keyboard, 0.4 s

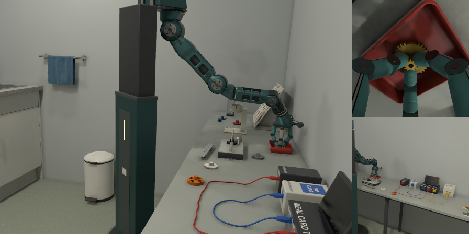R 533 426 1458, 0 100 0, -99 0 -16, 11, tips 0 -13 151, 12 7 152, -12 7 152. Base. Camera 453, 1 21 98, 100 -4 0

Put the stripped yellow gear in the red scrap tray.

> r6 z5 thumb 0 -11 4 index 12 9 6 middle -12 7 5
